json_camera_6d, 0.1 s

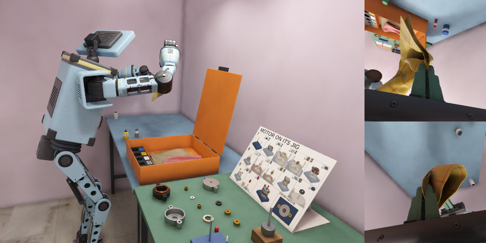R -98 -304 1686, -11 74 66, -98 4 -22, 3. L -188 -252 1910, 52 69 -50, 77 -14 62, 3. Base. Camera 642, 5 -96 -28
{"right": {"position": [-0.098, -0.304, 1.686], "rotation": [0.189, 0.666, -0.721, -0.975, 0.043, -0.216], "gripper": 0.003}, "left": {"position": [-0.188, -0.252, 1.910], "rotation": [-0.357, 0.712, 0.605, 0.775, -0.136, 0.618], "gripper": 0.003}, "base": [0.000, 0.000, 0.000]}

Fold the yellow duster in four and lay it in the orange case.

{"right": {"position": [-0.099, -0.307, 1.687], "rotation": [0.229, 0.556, -0.799, -0.968, 0.047, -0.245], "gripper": 0.002}, "left": {"position": [-0.182, -0.226, 1.901], "rotation": [-0.330, 0.715, 0.616, 0.807, -0.125, 0.577], "gripper": 0.000}, "base": [0.000, 0.000, 0.000]}
